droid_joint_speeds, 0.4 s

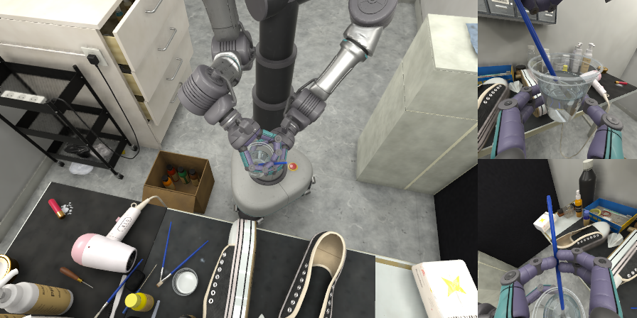R joints 1 -12 -142 127 41 85 -129, 334 -240 273, 82 29 -49, 23 -96 -18, 0, tips 0 -7 84, 8 5 85, -8 5 85. L joints 52 -19 49 47 102 -35 -109, 281 -232 184, 34 -93 -15, -94 -34 0, 39, tips 0 30 96, 8 -21 97, -8 -18 97. Torso joints 476. Camera 513 -391 689, -46 22 -86, 51 86 -5

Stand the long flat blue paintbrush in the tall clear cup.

[0.00, 0.00, 0.00, 0.00, 0.00, 0.00, 0.00, 0.03, 0.000, -0.109, 0.032, 0.000, 0.115, 0.033, 0.000, 0.104, 0.030, 0.00, 0.00, 0.00, 0.00, 0.00, 0.00, 0.00, 0.71, 0.000, 0.000, 0.000, 0.000, 0.000, 0.000, 0.000, 0.000, 0.000, 0.000]
